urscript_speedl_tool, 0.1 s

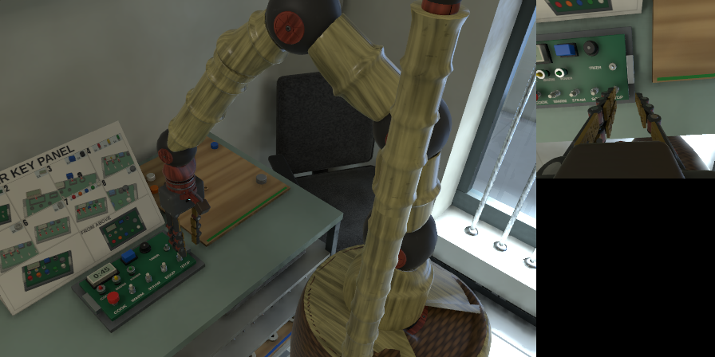R -176 866 818, 0 100 -1, 72 1 70, 37. Base. Camera 946, 1 63 78, 100 -2 0

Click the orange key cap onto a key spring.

speedl(in_tool([0.092, 0.141, 0.006, 0.00, -0.01, 0.04]), a=5)
rq_move(184)
set_base([0.000, 0.000, 0.00])
